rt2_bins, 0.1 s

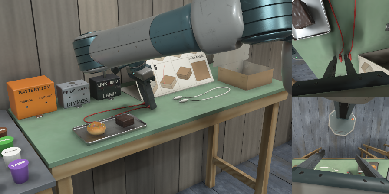R 361 21 332, 0 0 -100, 0 100 0, 128. L 690 172 17, 2 -30 -95, 100 8 0, 30. Base. Camera -399 702 522, 84 -40 -36, -43 -90 -2

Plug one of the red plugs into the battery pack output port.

0 128 128 128 128 128 128 0 128 128 127 128 128 128 196 128 128 128
